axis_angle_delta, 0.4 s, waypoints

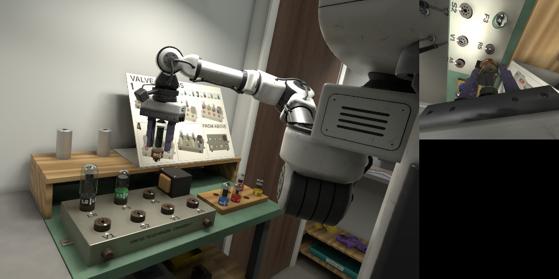R 655 -26 202, 0 -1 -100, 95 32 0, 42. Base. Camera 142 474 385, 56 -80 -20, -79 -59 16

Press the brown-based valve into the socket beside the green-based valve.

position: 0.2 0.8 -3.4; rotation: 0.30 -0.51 -0.81 0.7; gripper: 3.2
base: 0.0 0.0 0.0
